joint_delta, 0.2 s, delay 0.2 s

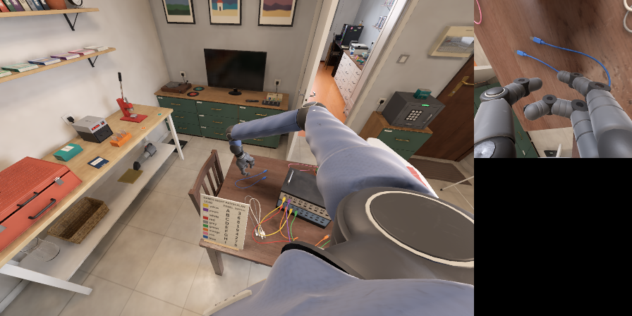R joints 74 47 -105 78 -75 -23 22, 762 -555 845, -4 -37 -93, -22 91 -35, 4, tips 0 -31 171, 15 17 178, -15 -25 120. Torso joints 912. Base. Camera 127 -54 1732, 61 -39 -69, -54 -84 0

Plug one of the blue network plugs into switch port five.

R546417342411470533324498t500502499i500500500m500500499 B500500500
